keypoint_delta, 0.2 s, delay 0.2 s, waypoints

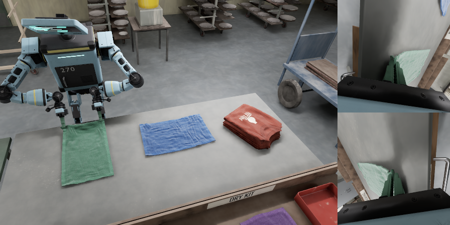R -703 1153 1147, 22 74 -64, -23 67 70, 5. L -463 1155 1222, 20 74 -64, 22 -67 -70, 4. Base. Camera 2004, 2 66 75, 100 -3 0

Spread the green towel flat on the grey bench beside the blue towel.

R494518519499505506501498500 L495519520498504503500498497 B500500500
